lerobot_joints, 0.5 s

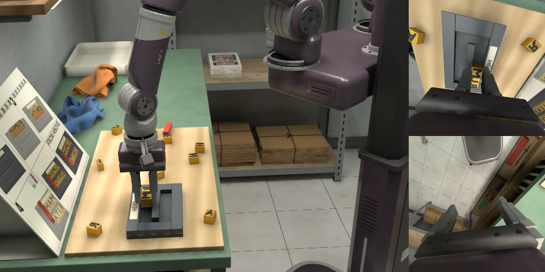R joints -15 10 27 122 0 21 15, 330 -115 200, 0 0 -100, 0 100 0, 94. L joints 78 44 29 88 1 19 -119, 144 573 58, 0 -1 -100, 65 76 0, 25. Torso joints 796. Base. Camera -659 1137 675, 66 -61 -44, -69 -73 -2
{"right_j1.pos": -15.0, "right_j2.pos": 9.7, "right_j3.pos": 26.6, "right_j4.pos": 122.5, "right_j5.pos": 0.1, "right_j6.pos": 21.3, "right_j7.pos": 14.9, "right_grip.pos": 100, "left_j1.pos": 77.8, "left_j2.pos": 44.0, "left_j3.pos": 28.8, "left_j4.pos": 88.3, "left_j5.pos": 0.7, "left_j6.pos": 19.1, "left_j7.pos": -118.9, "left_grip.pos": 26, "t1.pos": 796.1, "forward.pos": 0.0, "left.pos": 0.0, "turn_left.pos": 0.0}

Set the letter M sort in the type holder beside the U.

{"right_j1.pos": -14.9, "right_j2.pos": 9.8, "right_j3.pos": 26.6, "right_j4.pos": 122.4, "right_j5.pos": 0.1, "right_j6.pos": 21.3, "right_j7.pos": 14.8, "right_grip.pos": 100, "left_j1.pos": 77.4, "left_j2.pos": 45.1, "left_j3.pos": 29.2, "left_j4.pos": 87.8, "left_j5.pos": 0.7, "left_j6.pos": 18.1, "left_j7.pos": -118.5, "left_grip.pos": 11, "t1.pos": 796.1, "forward.pos": 0.0, "left.pos": -0.1, "turn_left.pos": 0.0}
